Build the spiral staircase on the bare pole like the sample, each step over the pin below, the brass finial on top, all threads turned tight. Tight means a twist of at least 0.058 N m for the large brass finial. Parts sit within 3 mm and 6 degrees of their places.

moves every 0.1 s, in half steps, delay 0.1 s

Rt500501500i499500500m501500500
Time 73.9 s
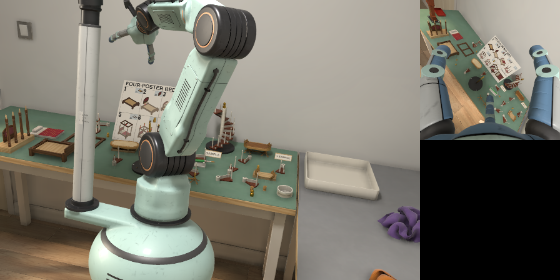C523 R441553587470544584594500534142t500418647i571541647m429541647e505525459

R495514506495502502500t500512500i490494500m510494500
R491538516488504503500
R487552523482506505500t500510499i491495499m509495499
R485554524480506504500t500507499i491495499m509495499
R485554524480506504500t500506500i490495500m510495500
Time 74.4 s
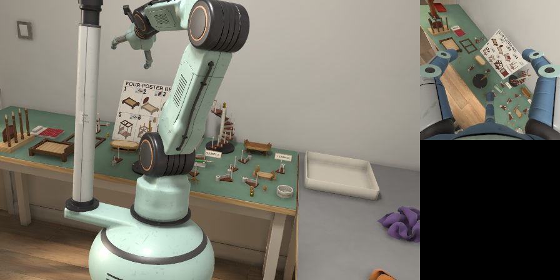C523 R439564591471553580595507530118t500432646i558533647m442533647e500522466

R485554524482508505500t500505500i490494500m510494500
R485554524482508505500t500506500i489494500m511494500
R485554524482508505500t500507500i490494500m510494500
R486552522482508505500t500508500i490494500m510494500
R486554522480508504500t500509500i490494500m510494500
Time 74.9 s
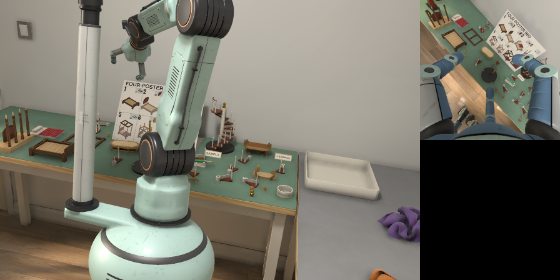C523 R435579597474565572597516521088t500443647i542525647m458525647e493518479

R485556524481508503500t500509500i490494500m510494500
R484556526483510503500t500509500i490494500m510494500
R487554525483510503500t500511500i490494500m510494500
R487554523483510503500t500512500i490494500m511494500
R486554522483510503500t500512500i490494500m510494500
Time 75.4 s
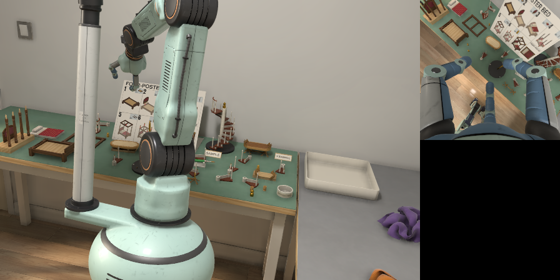C523 R431594604478575562597522509054t500459647i528516647m473516647e484516494

R485554524483510503500t500512500i495497500m505497500
R484554526482510501500t500512500i496498500m504498500
R485554524482510501500t500501499i497499499m503498499
R486554522484510502500t500509497i485491494m515491494
R485554524484510502500t500505500i499499500m501500500
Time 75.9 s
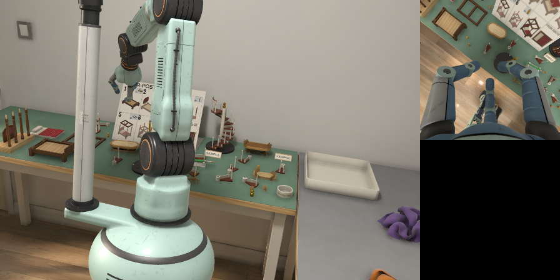C523 R427610610482584550597524495030t500472646i518511645m482510645e476518510

R485554524484510502500t500510497i490494495m510494495
R487554525484512502500t500501502i506504503m493504503
R487554525485512500500
R485554524485512500500i507504503
R485554524485512500500
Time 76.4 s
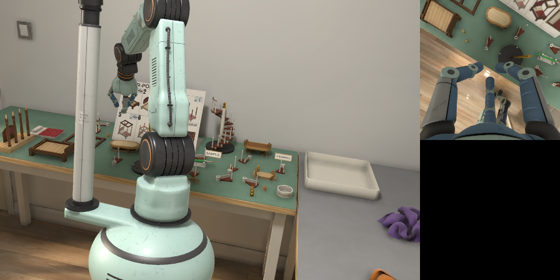C523 R423625617486591538595523481029t500477647i519511646m481511647e468524527

R485554524485512500500
R485554524485512500500
R485554524486512498500
R485554524486512498500
R485556524486512498500
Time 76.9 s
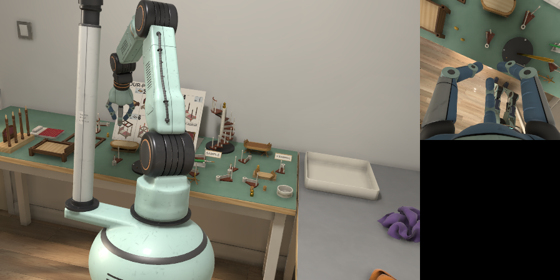C523 R419640623491596525593518467031t500477647i520512647m480512647e460534542

R485554524486512498500
R485556524486514498500
R485556524486514498500
R485556524486512498500
R484556526486512496500
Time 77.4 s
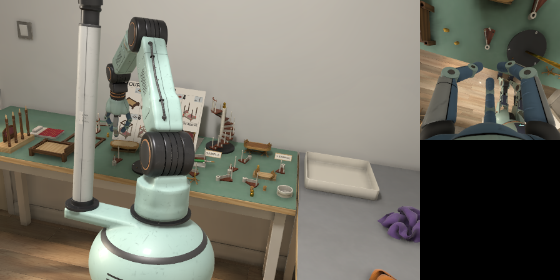C523 R415656629495599512588510454031t500477647i520512647m480512647e452548556

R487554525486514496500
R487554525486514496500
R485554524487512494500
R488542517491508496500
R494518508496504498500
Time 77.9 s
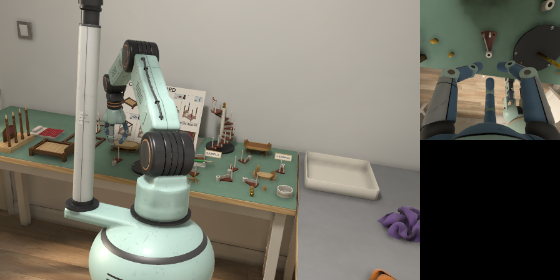C523 R411670635500600500583500444031t500477647i520512647m480512647e446566567

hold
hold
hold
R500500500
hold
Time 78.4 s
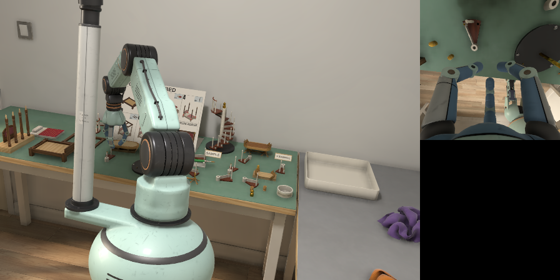C523 R411670635500600500582500443031t500477647i520512647m480512647e446567567

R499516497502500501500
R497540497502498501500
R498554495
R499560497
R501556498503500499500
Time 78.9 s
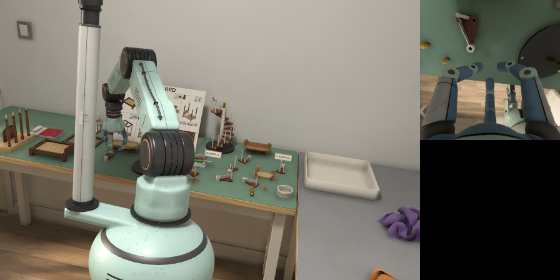C523 R411681635500600500583500444031t500477647i520512647m480512647e445572569

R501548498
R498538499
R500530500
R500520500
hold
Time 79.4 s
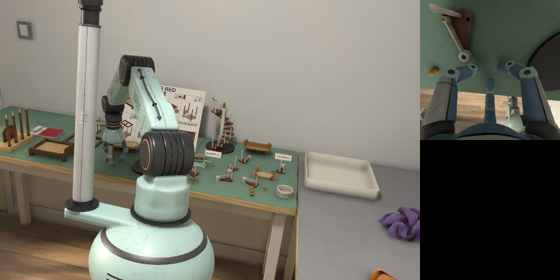C523 R411690634500600501583500444031t500477647i520512647m480512647e443577571

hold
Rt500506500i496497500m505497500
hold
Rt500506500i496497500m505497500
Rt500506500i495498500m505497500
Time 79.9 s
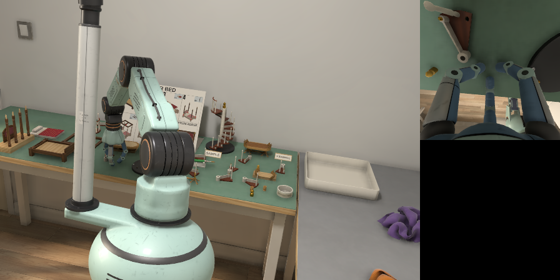C523 R411691634500600501583500444021t500483647i517509647m484509647e443577571

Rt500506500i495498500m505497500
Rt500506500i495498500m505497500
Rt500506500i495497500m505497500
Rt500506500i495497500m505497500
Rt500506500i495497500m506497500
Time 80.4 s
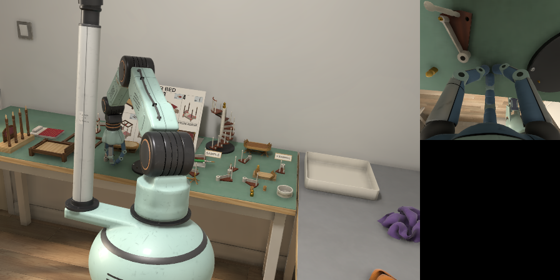C523 R411690634500600501583500444004t500492647i510506647m491505647e443577571

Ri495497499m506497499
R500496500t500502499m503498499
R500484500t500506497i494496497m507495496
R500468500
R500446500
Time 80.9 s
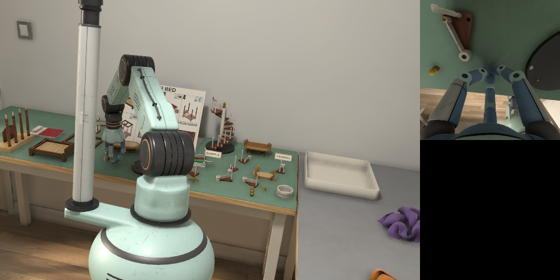C523 R411687634500600502583501444000t500494647i507505647m493504648e444575570

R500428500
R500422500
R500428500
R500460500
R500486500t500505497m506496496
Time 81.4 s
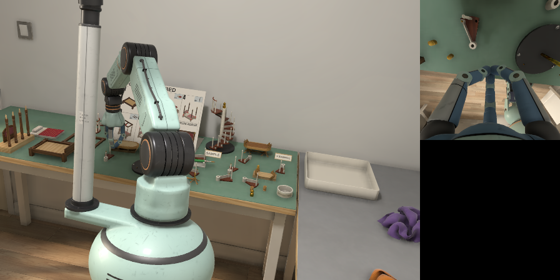C523 R411669634500600502583501444000t500494647i507505647m493504648e446565566

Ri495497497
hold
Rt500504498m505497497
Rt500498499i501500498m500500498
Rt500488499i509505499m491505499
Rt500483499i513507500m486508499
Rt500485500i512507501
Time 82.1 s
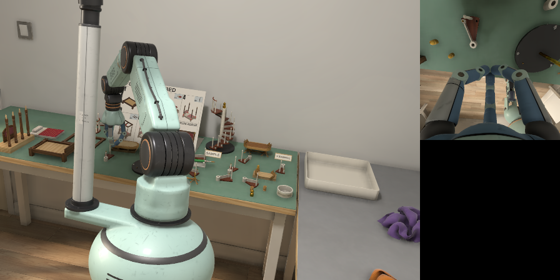C523 R411669634500600501583500444015t500484646i513508646m487508646e446565566

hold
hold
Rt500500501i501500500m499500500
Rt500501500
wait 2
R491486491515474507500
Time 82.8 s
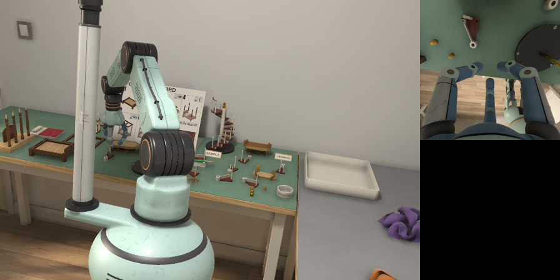C523 R411669634500600501583500444031t500477646i521512647m479512646e446565566

R483470484530450511500
R480462476537440510500
R480466476538440508500
R481468478541442506500
R482470481541448501500
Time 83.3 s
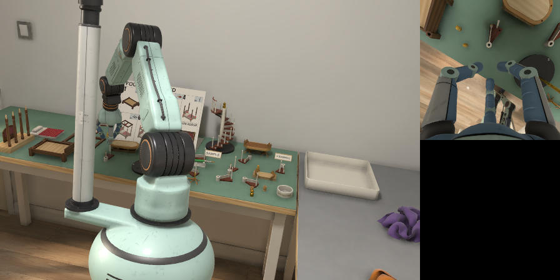C523 R405660630484594531598517496031t500477646i521512647m479512646e450546553

R488482488524468500500
R495494496
R499500502
hold
R500498500
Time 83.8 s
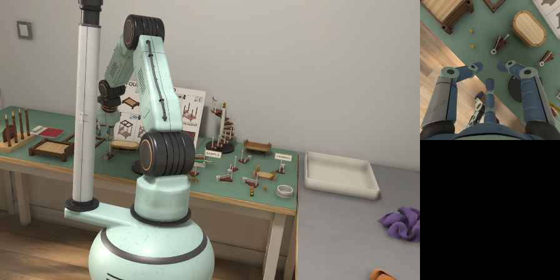C523 R404658628480590538598517512031t500477646i521512647m479512646e451543550

R501486503502500501500e500488500
R500470504e497468501
R502456505e496452505
R503458503e493448506
R500470500e490456508
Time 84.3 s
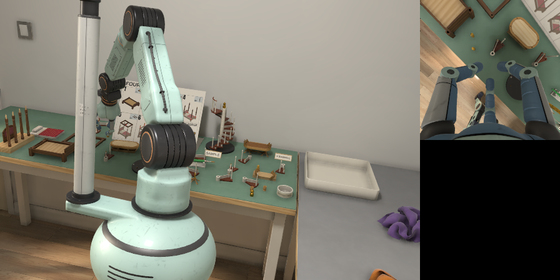C523 R404649629479590540598517512031t500477646i521512647m479512646e451534551

R498488495498500499500e490476507
R497500492
R499506493
hold
hold
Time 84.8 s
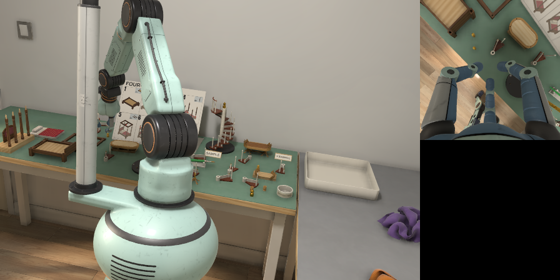C523 R404648628480590539598517512031t500477646i521512647m479512646e450531552

hold
B505499500
B516496500
B531492500
B544488499
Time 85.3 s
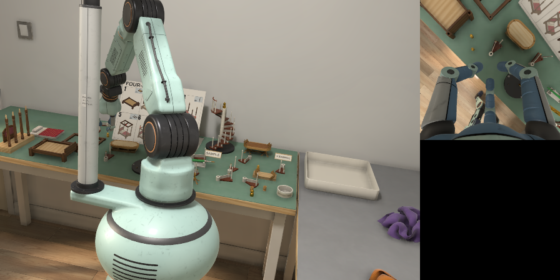C523 R407647633480590539598516512031t500477646i521512647m479512646e453531557

B552486499
B553486499
B550487500
B541489500
B527493500
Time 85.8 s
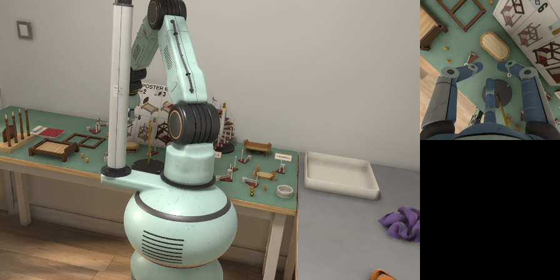C523 R422648659480590539598517512031t500477646i521512647m479512646e468531582

B511497500
hold
hold
hold
hold
